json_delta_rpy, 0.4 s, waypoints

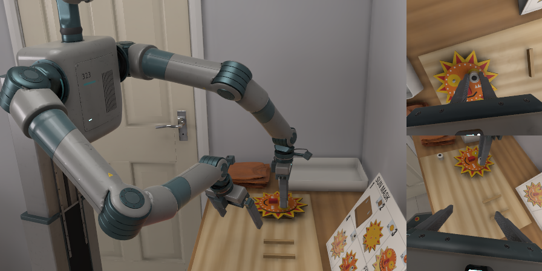R 531 110 126, 13 49 -86, 97 -25 0, 128. L 607 378 61, 0 -1 -100, 13 -99 1, 31. Base. Camera 968 -1095 861, -39 86 -33, 92 40 -5

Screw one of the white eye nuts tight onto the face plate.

{"right": {"position": {"x": 0.2, "y": 0.2, "z": 0.3}}, "left": {"position": {"x": 0.2, "y": 0.0, "z": -1.2}, "rotation": {"roll": 0.0, "pitch": 0.1, "yaw": -57.8}, "grip": 0.18}, "base": {"forward": -0.1, "left": 0.1, "turn_left": 0.0}}
